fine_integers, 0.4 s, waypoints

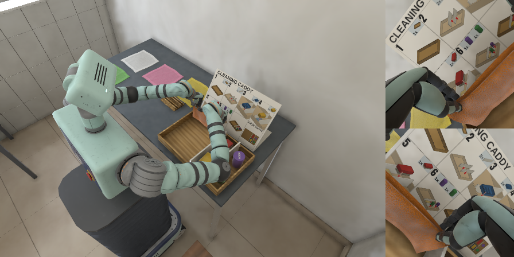R 582 -97 927, 0 0 -100, 100 0 0, 2, tips 14 23 105, 18 39 104, 3 38 105. L 583 78 928, 0 0 -100, -100 1 0, 2, tips 12 -27 105, 18 -42 105, 3 -41 106. Base. Camera -63 -566 1858, 43 46 -78, 73 -68 0
58169,-9667,92729,-22184,-22202,51,226,1393,2339,10453,1783,3869,10434,324,3781,10496,58288,7809,92810,-22137,22266,29,245,1213,-2654,10527,1772,-4195,10545,339,-4123,10637,0,0,0

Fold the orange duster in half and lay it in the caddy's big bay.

56636,-9685,89891,-22252,-22277,-140,0,1677,5500,9120,1459,2041,9363,439,2852,9923,56734,7845,89909,-22097,22201,-184,0,1679,-5973,8976,1543,-2116,9445,441,-2911,9927,0,-2,0
